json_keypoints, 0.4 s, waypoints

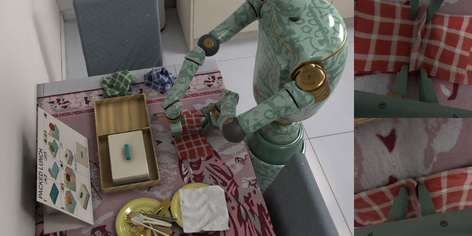R 504 27 15, -9 1 -100, 2 -100 -1, 20. L 383 22 17, 51 0 -86, -1 -100 0, 19. Base. Camera 698 1173 1629, -10 -61 -79, -98 19 -1
{"right": {"points": [514.1, 26.3, 134.2, 503.4, 47.3, 14.9, 504.1, 7.3, 14.5]}, "left": {"points": [322.5, 22.7, 120.0, 383.2, 2.8, 16.5, 383.6, 41.9, 16.7]}, "base": [0.0, 0.0, 0.000]}

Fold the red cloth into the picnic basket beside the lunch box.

{"right": {"points": [513.2, 26.7, 130.7, 502.8, 42.3, 11.3, 503.3, 12.6, 11.1]}, "left": {"points": [322.8, 22.1, 117.2, 382.6, 6.3, 13.3, 383.0, 36.7, 13.3]}}
